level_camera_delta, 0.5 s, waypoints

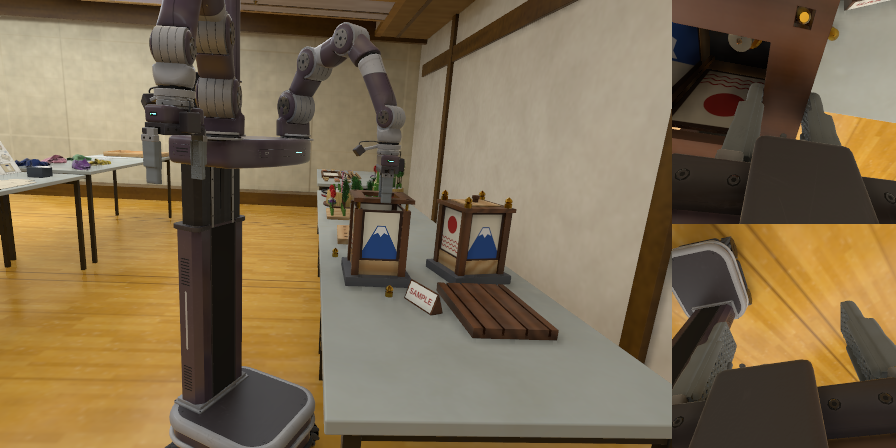R -291 94 772, 0 100 0, -45 0 -89, 94. L 150 178 1178, 0 100 0, 5 0 -100, 35. Base. Camera 443, 1 22 98, 100 -5 0

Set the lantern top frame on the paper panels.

R500500500 L500512500500500500490 B500500500
